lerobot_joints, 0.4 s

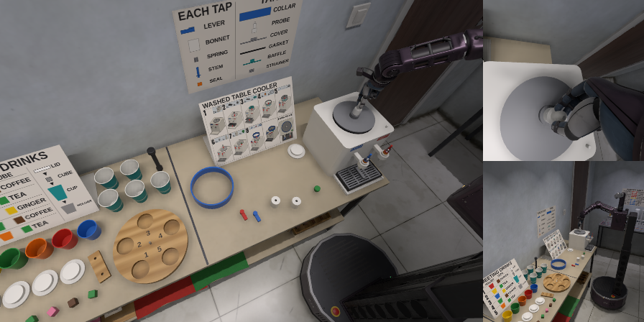R joints 107 16 -126 84 97 -67 110, 543 -50 295, -26 28 -92, 64 -67 -38, 13, tips 11 25 104, 20 50 105, 5 52 105, -9 35 47, -18 35 43. Torso joints 782. Base. Camera 107 670 988, 47 -24 -85, -42 -91 2
{"j1.pos": 107.3, "j2.pos": 16.2, "j3.pos": -125.7, "j4.pos": 83.9, "j5.pos": 96.5, "j6.pos": -67.0, "j7.pos": 109.9, "grip.pos": 17, "thumb_x.pos": 11.5, "thumb_y.pos": 25.1, "thumb_z.pos": 104.1, "index_x.pos": 20.2, "index_y.pos": 50.2, "index_z.pos": 105.2, "middle_x.pos": 4.5, "middle_y.pos": 52.0, "middle_z.pos": 104.8, "ring_x.pos": -8.8, "ring_y.pos": 35.3, "ring_z.pos": 47.3, "little_x.pos": -18.3, "little_y.pos": 35.0, "little_z.pos": 42.7, "t1.pos": 782.0, "forward.pos": 0.0, "left.pos": 0.0, "turn_left.pos": 0.0}

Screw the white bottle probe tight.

{"j1.pos": 107.4, "j2.pos": 11.7, "j3.pos": -127.9, "j4.pos": 78.4, "j5.pos": 107.3, "j6.pos": -74.4, "j7.pos": 145.5, "grip.pos": 1, "thumb_x.pos": 15.5, "thumb_y.pos": 42.1, "thumb_z.pos": 99.1, "index_x.pos": 18.1, "index_y.pos": 41.2, "index_z.pos": 102.2, "middle_x.pos": 4.4, "middle_y.pos": 44.2, "middle_z.pos": 101.8, "ring_x.pos": -9.0, "ring_y.pos": 35.3, "ring_z.pos": 47.4, "little_x.pos": -17.9, "little_y.pos": 35.0, "little_z.pos": 42.6, "t1.pos": 781.6, "forward.pos": -0.1, "left.pos": 0.1, "turn_left.pos": 0.0}
